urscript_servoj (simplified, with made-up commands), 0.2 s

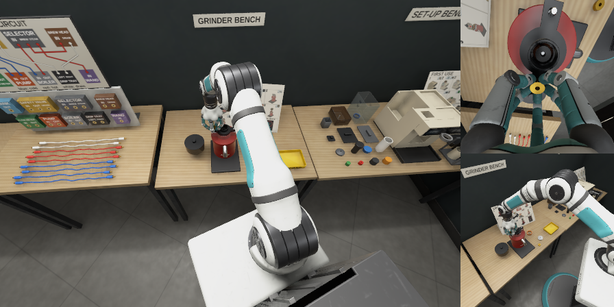R joints 5 55 75 0 50 -121, 706 -60 222, -1 0 -100, -44 90 0, 20, tips 0 -18 147, 17 -5 146, 11 15 146, -10 14 146, -17 -5 146. Torso joints 831. Base. Camera 11 157 1007, 52 -24 -82, -41 -91 0
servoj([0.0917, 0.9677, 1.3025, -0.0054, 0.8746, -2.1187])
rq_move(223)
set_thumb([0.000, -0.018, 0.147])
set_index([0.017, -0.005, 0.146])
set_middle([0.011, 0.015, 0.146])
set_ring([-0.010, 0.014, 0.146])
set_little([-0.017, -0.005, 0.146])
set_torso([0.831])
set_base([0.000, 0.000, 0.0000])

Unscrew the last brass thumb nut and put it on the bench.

servoj([0.0943, 0.9624, 1.3070, 0.0043, 0.8735, -2.1450])
rq_move(245)
set_thumb([0.000, -0.017, 0.147])
set_index([0.016, -0.005, 0.146])
set_middle([0.010, 0.014, 0.146])
set_ring([-0.010, 0.013, 0.146])
set_little([-0.016, -0.005, 0.146])
set_base([0.000, 0.000, -0.0001])
